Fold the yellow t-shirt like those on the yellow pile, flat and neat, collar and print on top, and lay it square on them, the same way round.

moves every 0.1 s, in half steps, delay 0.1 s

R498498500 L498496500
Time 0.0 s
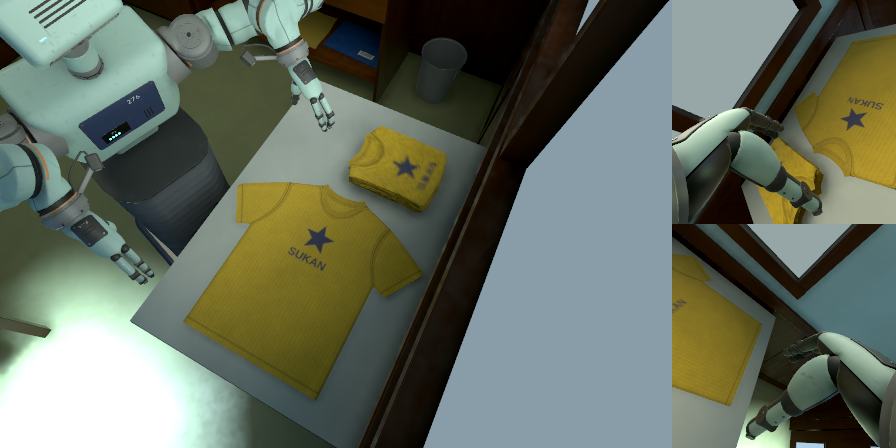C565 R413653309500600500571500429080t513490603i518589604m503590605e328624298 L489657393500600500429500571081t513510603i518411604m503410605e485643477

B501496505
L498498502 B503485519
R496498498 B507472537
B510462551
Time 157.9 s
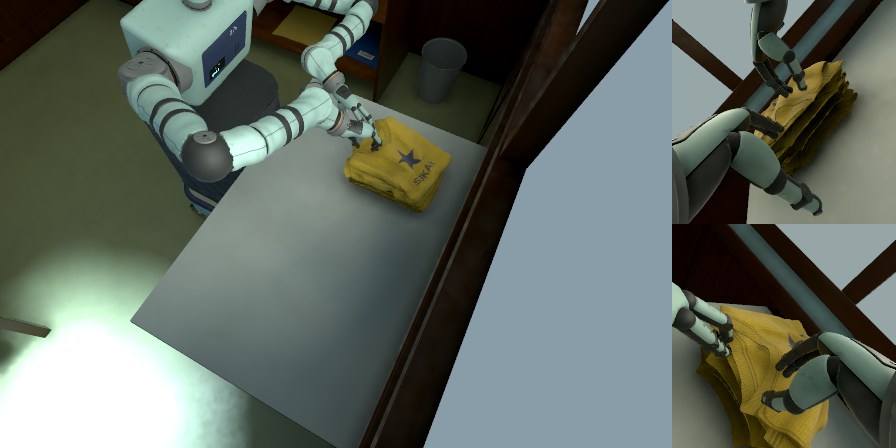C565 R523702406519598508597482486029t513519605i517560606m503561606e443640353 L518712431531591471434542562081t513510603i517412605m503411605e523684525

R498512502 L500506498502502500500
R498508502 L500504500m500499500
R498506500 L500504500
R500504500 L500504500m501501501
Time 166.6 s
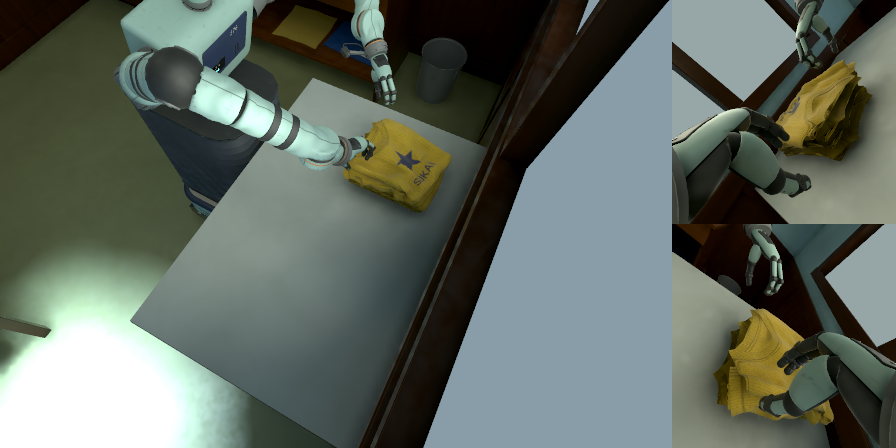C565 R516696389511599508580486559040t512513605i517566606m503566606e438608368 L537702447517589457467546582048t513491605i518430605m503430605e516656556

R496498500500498500500 L502496498498504500500
R496500502500496500500e508512495 L508496495496508498500
R498504502500494502500e510514495 L513496493492512497500
R498506500498492502500 L515496488490518497500
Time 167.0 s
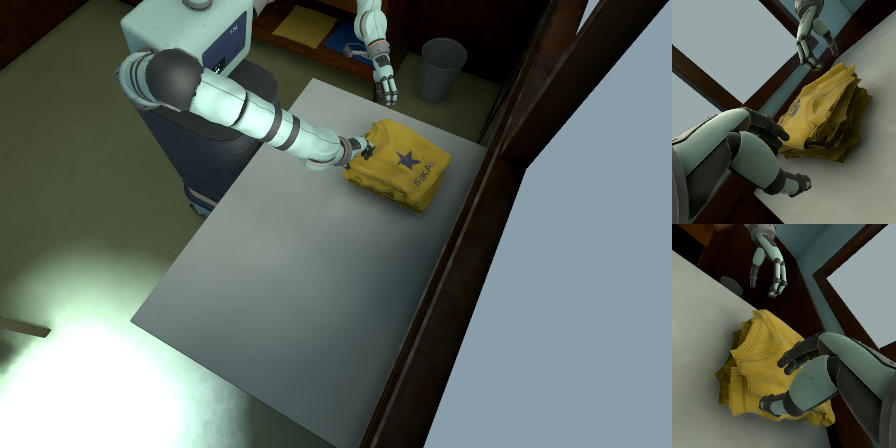C565 R516696389510599508578487561040t512513605i517566606m503566606e438609367 L539702446515588454471548583048t513491605i518430605m503430605e516656556

R498506500496490502500 L516498484488522497500
R498508500496488502500 L518498482486524498500
R496508502498488502500 L516496482485524496500
R496508502498490502500 L514496480487522495500
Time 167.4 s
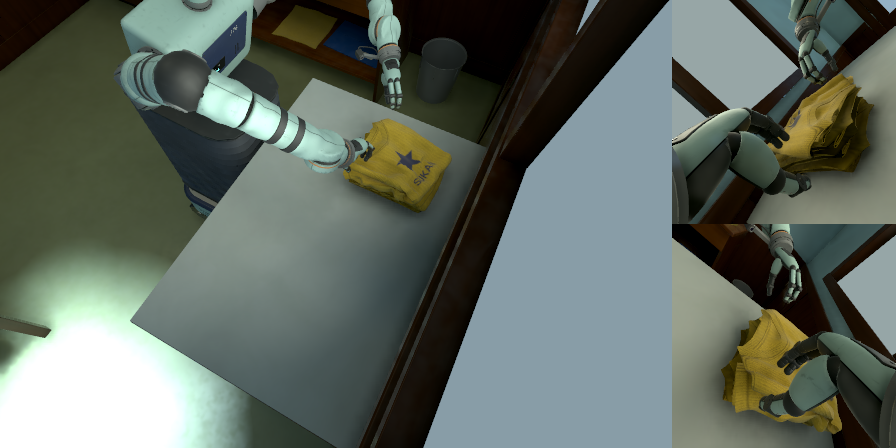C565 R516698389508599507573490567040t512513605i517566606m503566606e440610368 L543702442509582444486557581048t513491605i518430605m503430605e518655553

R498506500498492502500 L510502479488520497500
R498508500 L506504477490518499500
R498508500500496500500 L503508474492516501500
R496508500500496500500 L501510474492514501500
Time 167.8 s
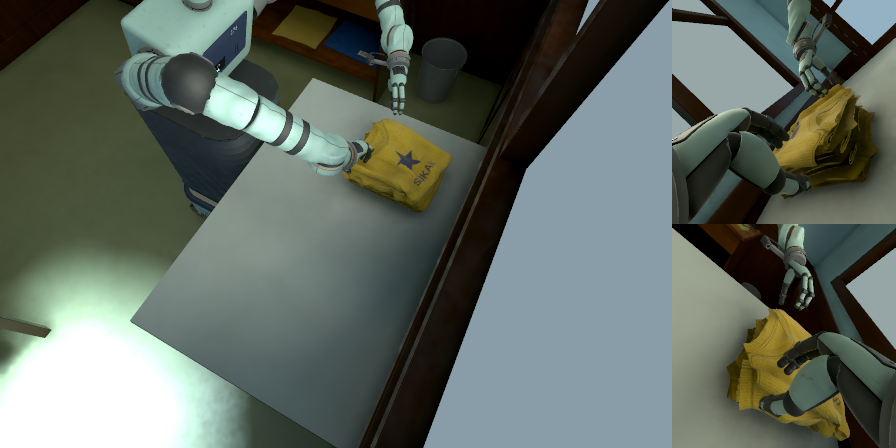C565 R516701390506600506570491571040t512513605i517566606m503566606e443612369 L545703437501577437499563577048t513491605i518430605m503430605e521656546

R496508500 L499512476494510499500
R496506502498498500500 L498512478496508498500
R498506502498496500500 L498512480
R498506500 L496514484
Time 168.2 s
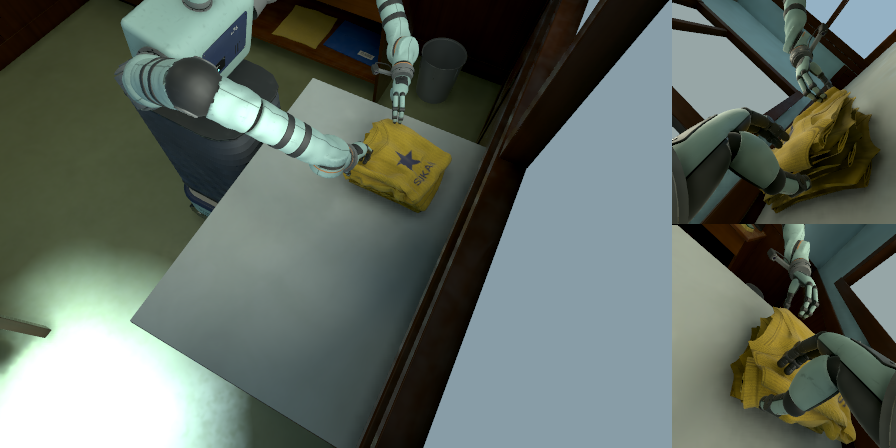C565 R516703390506600506568492573040t512513605i517566606m503566606e444613368 L545706432496575434505567574048t513491605i518430605m503430605e524659540

R496504500500498502500 L497510490
R496502500 L497506494
hold
hold
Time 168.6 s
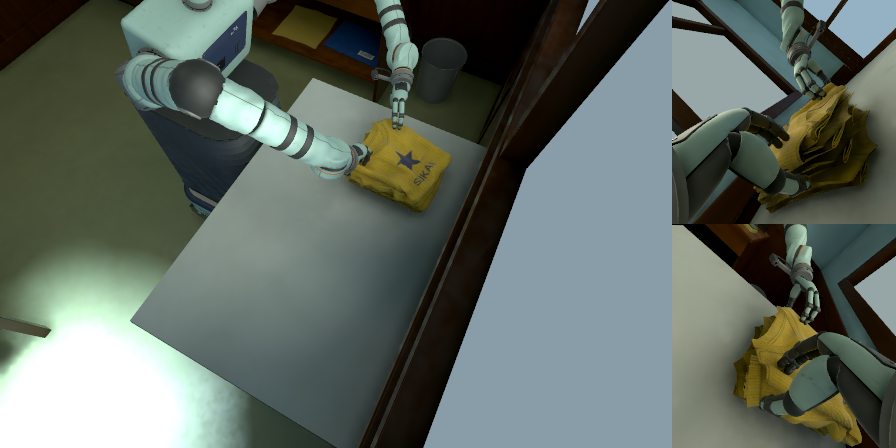C565 R516704390504600506567493574040t512513605i517566606m503566606e445614368 L545709430496575434504567574048t513491605i518430605m503430605e525662538

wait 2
Rt500506500i500496500m500497500 Lt500497500i500503500m500503500
R498498500t500508500i500494500m500494500 Lt500495500i500505500m500505500
R500500500i500494500 Li500505500m500505500
Rt500506500i500493500m500494500 Lt500496500i500505500m500505500
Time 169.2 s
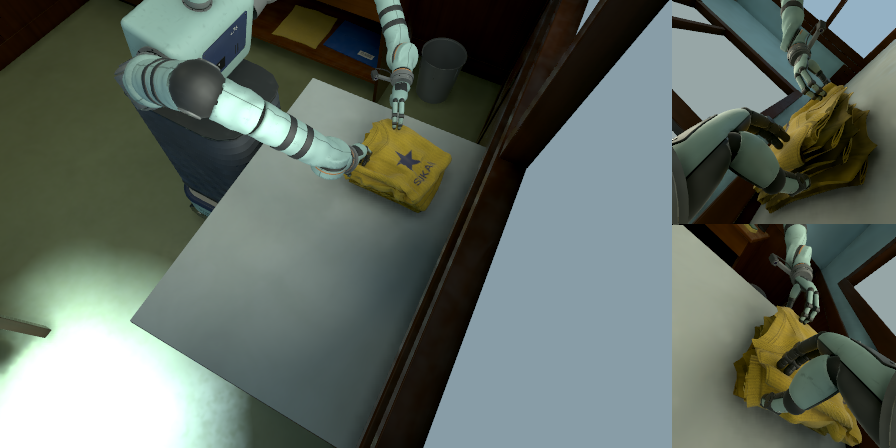C565 R516704390504600506567493573032t512517605i517563606m503563606e445614368 L545709429496575434504567574043t513489605i518432605m503433605e525662538

Rt500506500i500493500m500494500 Lt500496500i500505500m500505500
Rt500505500i500493500m500494500 Lt500496500i500505500m500505500
Rt500506499i500493499m500494499 Lt500496500i500505500m500505500
Rt500506499i500493499m500494499 Lt500496500i500505500m500505500
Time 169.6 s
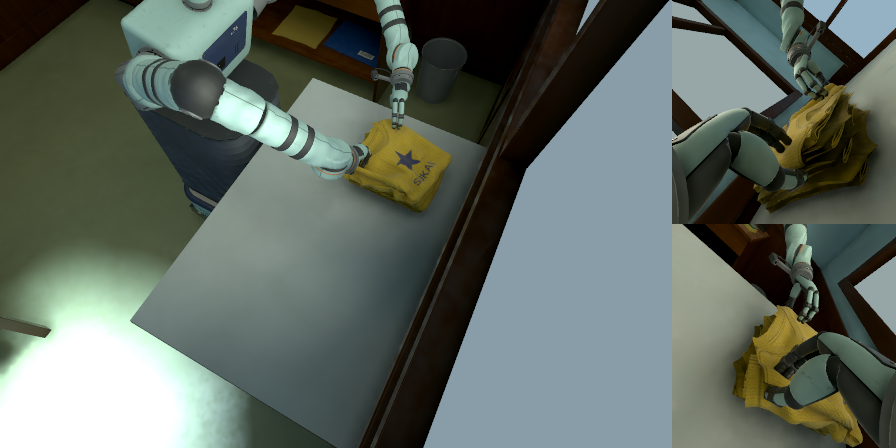C565 R516705390504600506567493574018t512524605i517554606m504556606e445615368 L545709429496575434504567574033t513484605i518438605m503439605e525662538

Rt500505500i500494500m500494500 Lt500496500i500505500m500505500
Rt500504500i500495500m500495500 Lt500495500i500505500m500505500
Rt500504500i500495500m500495500 Lt500495500i500506500m500505500
Rt500505500i500494500m500494500 Lt500495500i500506500m500506500
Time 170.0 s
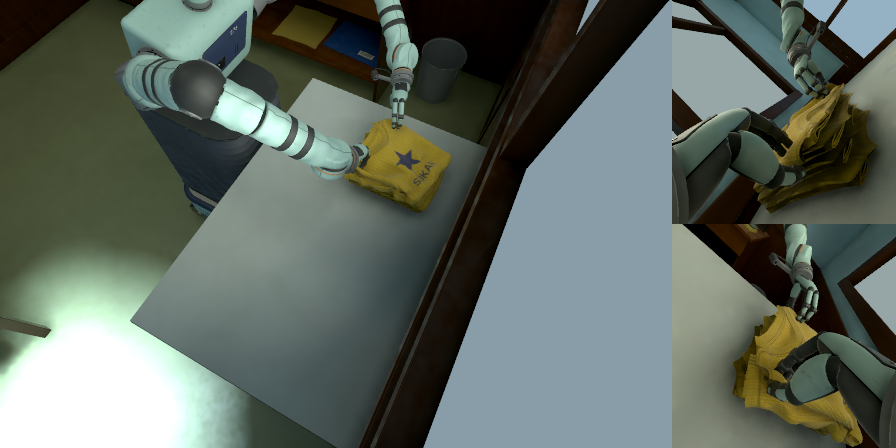C565 R516705390504600506567493573005t513530605i517547606m504549606e445615368 L545709429496575434504567574022t513479605i518444606m503445606e525662538

Rt500506500i500494499m500494500 Lt500495500i500506500m500506500
Rt500507499i500493498m500494499 Lt500495500i500507500m500506500
Rt500504499i500493498m500492499 Lt500495500i500508499m500507499
Rt501514495i499491497m500494497 Lt500494500i500510499m500507499
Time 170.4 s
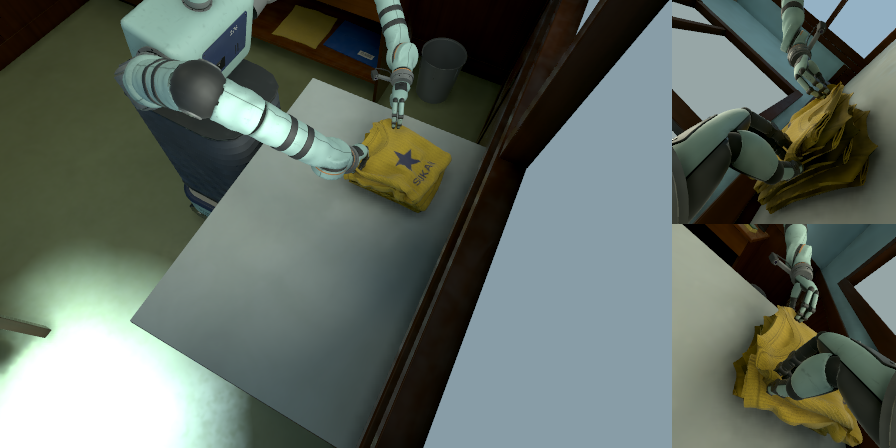C565 R516705390504600506567493574002t513531606i518545606m503545607e445615368 L545709429496575433504567574012t513474605i518448607m503450606e525662538

Rt503531486i497480491m501489493 Lt500494500i500505499m500507499
Rt506545472i496471483m502484489 Lt500493499i499504498m500507499
Rt507547468i496469480m502483489 Lt500492499i499504498m500508499
L498502498i500505498m500504498
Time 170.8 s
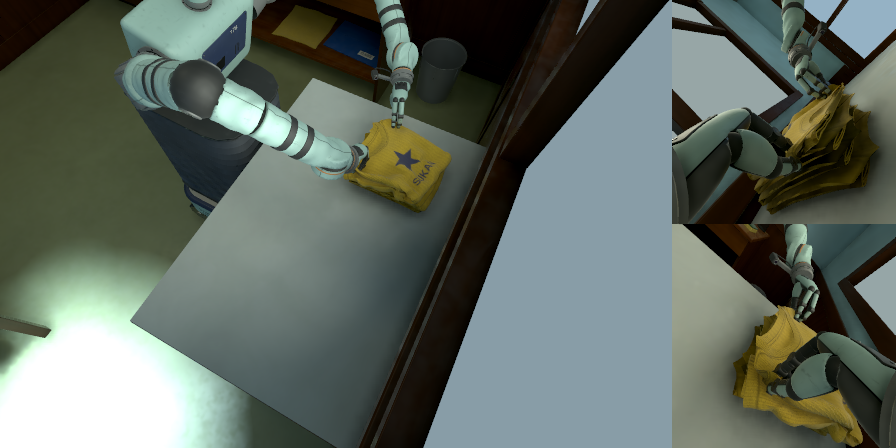C565 R516705390505600506567493574000t513531606i518544606m502543606e445615368 L545708429496574433504567574005t513471606i518452607m503455607e525662538

Lt502478492i498519493m501509495
Lt505463480i496530485m502515491
Lt507455468i493535478m502519488
Lt506454469i491532480
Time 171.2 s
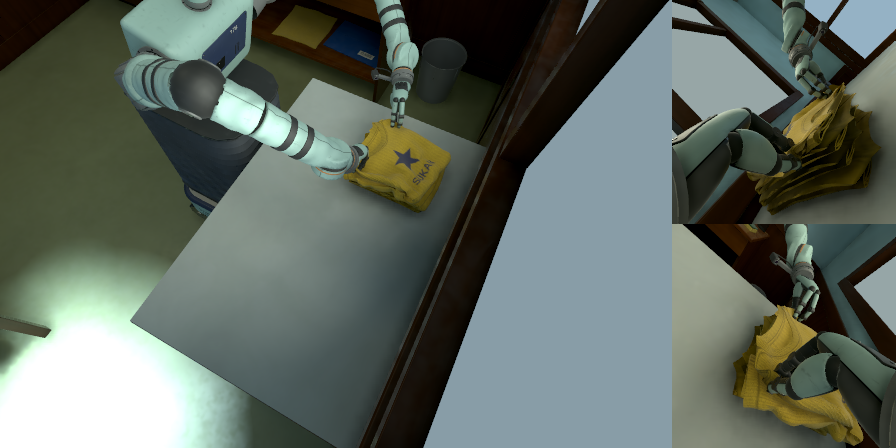C565 R516705390504600506567493574000t513532606i518544606m504544606e445615368 L546708429496574433504567574000t514469606i521456606m503457606e525662537

Li493533479m502518489
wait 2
R498494500 L498498500t507455469
R498490500 L498492500
R498484500t507546469 L498484500
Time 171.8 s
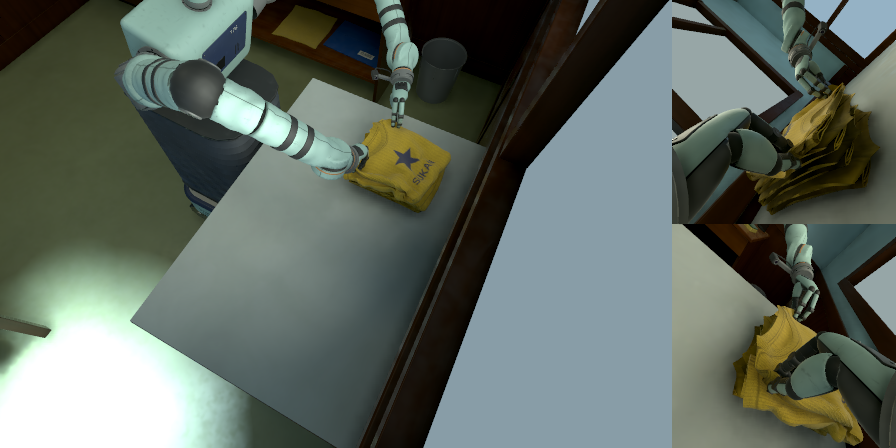C565 R516704390504600506567493573000t513532606i518544606m504544606e445614369 L545708429496574433504567574000t513468606i519456606m503457607e525662537

R500478498498498498500 L498476500
R500476498 L498472500502498500500
R500476498 L500470498
R502476498e500500500 L502470496502496500500
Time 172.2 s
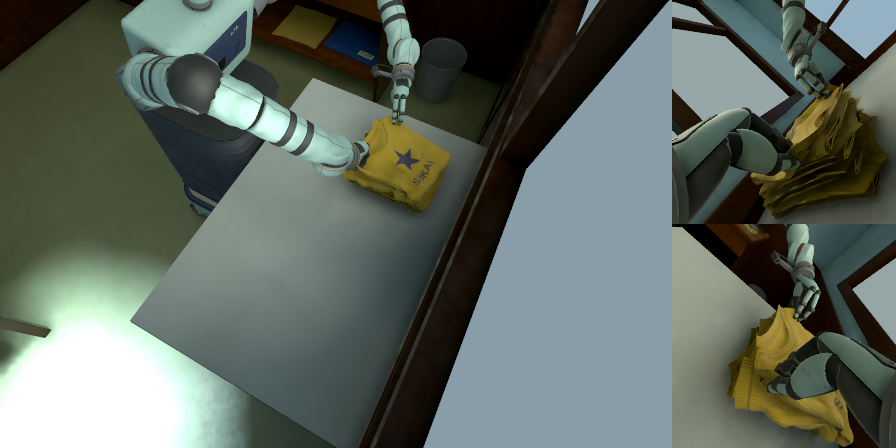C565 R517701390505600505567493574000t513532606i518544606m504544606e444612370 L546704429496575434504566575000t513468606i519456606m503457607e525659538

R504478496e500502498 L502470496504496500500
R503478494500498500500e502504498 L502472496504498500500
R503478494e504502502 L503472494504498500500
R505478493e504502504 L503472494506496499500
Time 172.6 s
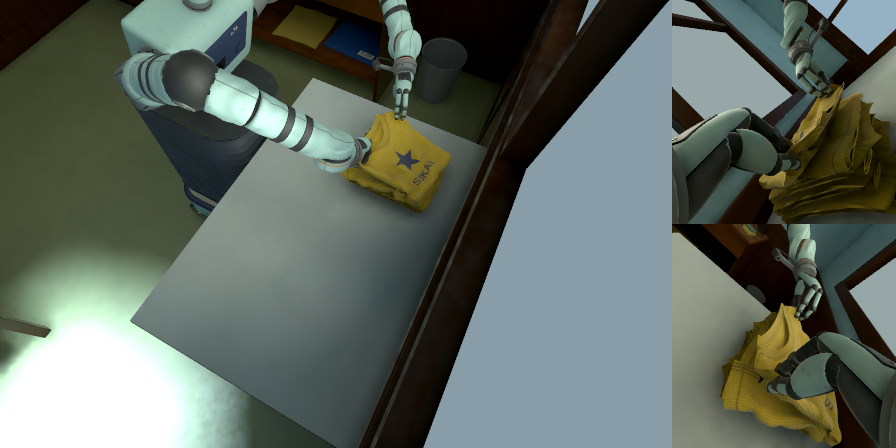C565 R518696389505600505566493575000t513532606i518544606m504544606e443611370 L547698428498576436502564576000t513468606i519456606m503457607e525654538

R505478493 L503472494504496500500
R505484493 L501478494504498500500
R504488496 L502484496
L500490498
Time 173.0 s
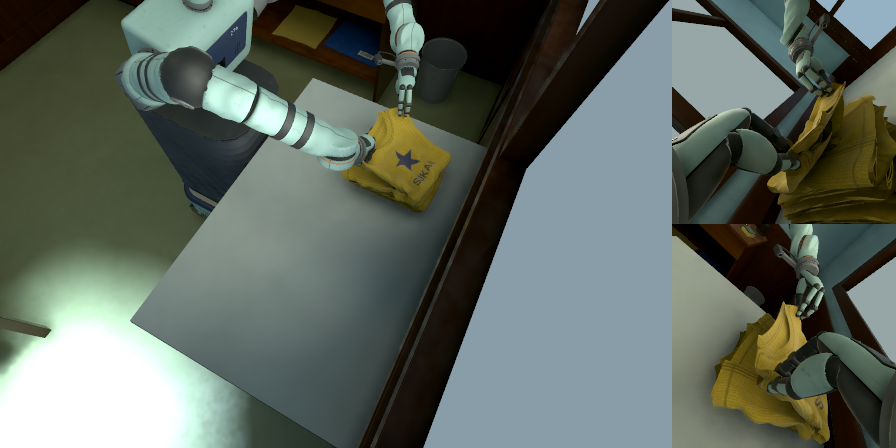C565 R520693387505600505566493575000t513532606i518544606m504544606e443610370 L548694427499579438501562579000t513468606i519456606m503457607e525648536

R498496498
hold
hold
hold
R498492500 L498494498500498500500
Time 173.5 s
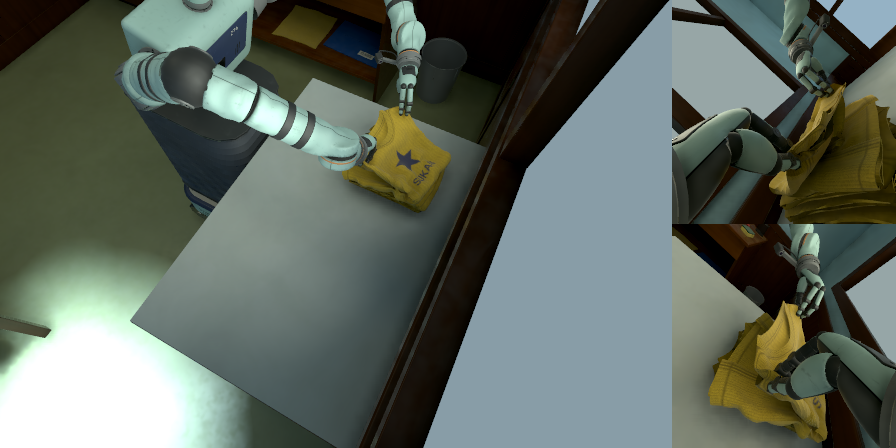C565 R520692387505600505566493575000t513532606i518544606m504544606e443610370 L548693427499579439501561579000t513468606i519456606m503457607e525647536

R502486498502500498500 L500488498
R504482496 L502480498
R505478493504500498500 L504476496
R507472493504502498500 L505472493
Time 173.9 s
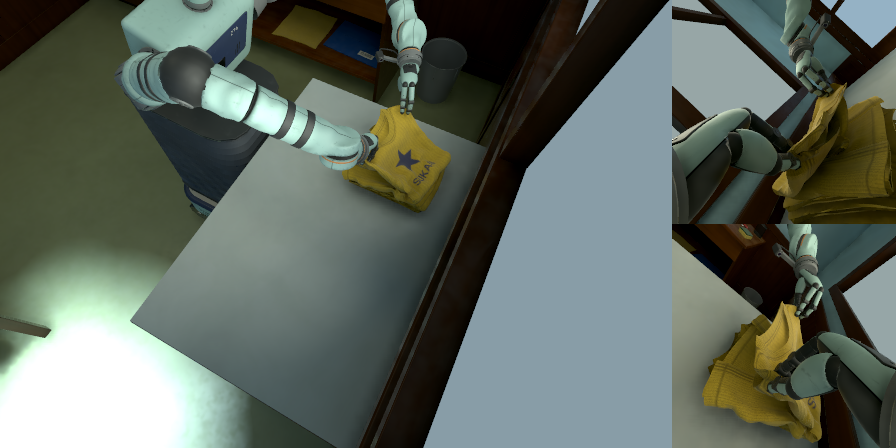C565 R521689386506600506566492575000t513532606i518544606m504544606e442610370 L549690426500579439500561579000t513468606i519456606m503457607e525646536

R511468491504504496500 L507468493502500500500
R513466489506504495500 L511462493
R515462486506504495500 L511460493500498500500
R517462486506502495500 L513462491500498500500
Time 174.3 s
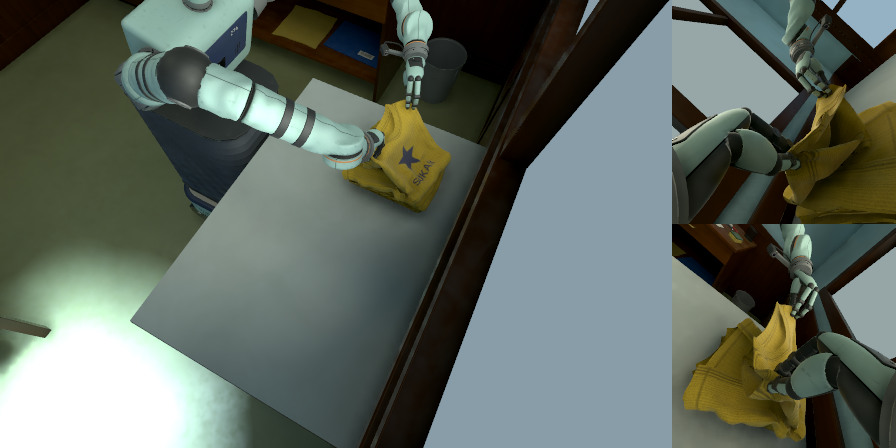C565 R524683384509599510568487573000t513532606i518544606m504544606e441609370 L551683425500579439500561579000t513468606i519456606m503457607e524641533

R517464486506502495500 L513462491
R517464486504504496500 L515462490502498500500
R517464486503504494500 L515464488
R519464488505504493500 L515464488
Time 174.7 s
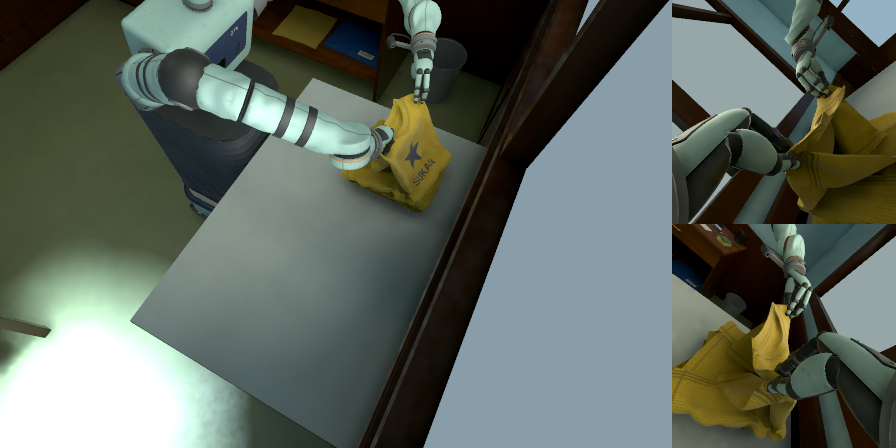C565 R529675381512598513569483571000t513532605i518544606m504544606e442610369 L555676422500580440499560580000t513468606i519456606m503457607e524635530

R519466486506504495500 L515464490
R519466486506504495500 L517464490
R521468486503504494500e513524489 L519466488502498500500
R521468486503504494500 L519468488
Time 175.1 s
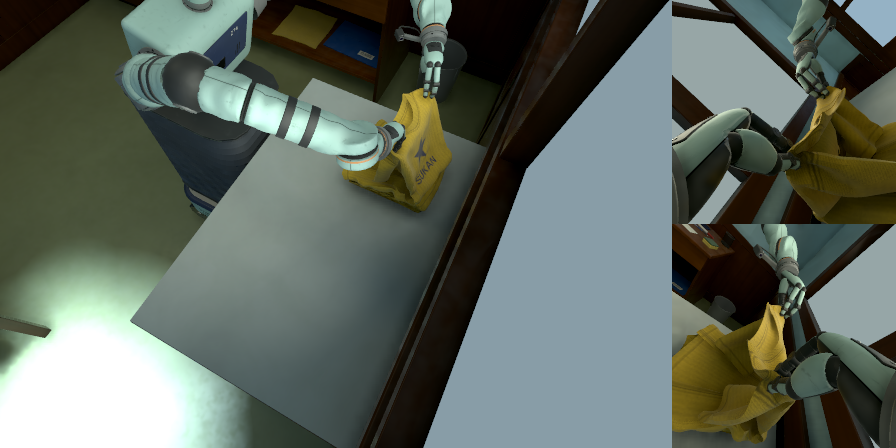C565 R534668378516597516570477568000t513532605i518544606m504544607e443611369 L559669420500580440499560580000t513468606i519456606m503458607e523631526

R520468484506504495500 L519466486
R523470486506504495500 L519466486
R525470485503504494500 L521468488500498498500
R525470485503504494500 L523470488
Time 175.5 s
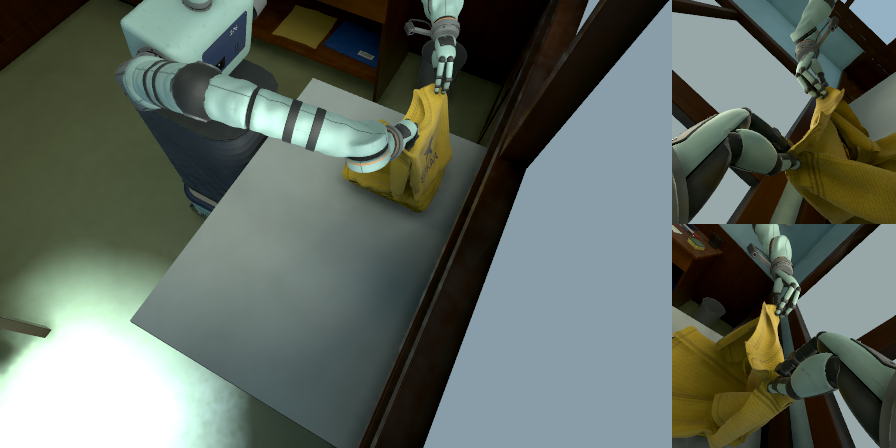C565 R540662374520596519571473565000t513532605i518544606m504544607e445615368 L564662417501581441498559581000t513468606i519456606m503458607e523627520

R522470484503504494500 L523470486
R522474484504504496500 L521472486
R521476486504504496500 L519474488502498500500
R519480490504504496500 L517478490
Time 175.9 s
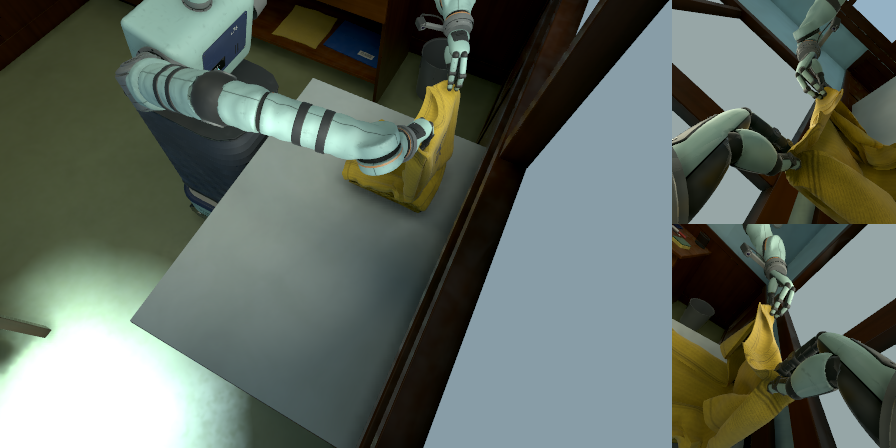C565 R546656371523595521572469562000t513532605i518544606m504544607e451621370 L570657414501581441498559581000t513468606i519456606m503458607e523626514

R513484491 L513482491
R507488493502502496500 L507486493
R502492498 L504488498
R496494502 L500492498
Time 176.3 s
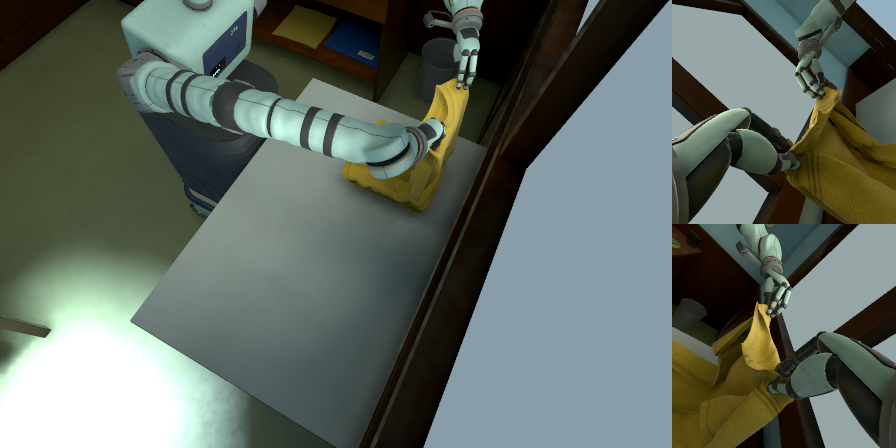C565 R550653368526594522572466561000t513532605i518545606m504544607e457629373 L573654412502581442497558581000t513468606i519456606m503458607e523626509

hold
hold
hold
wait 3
R492496505500504498500 L496496502500498500500
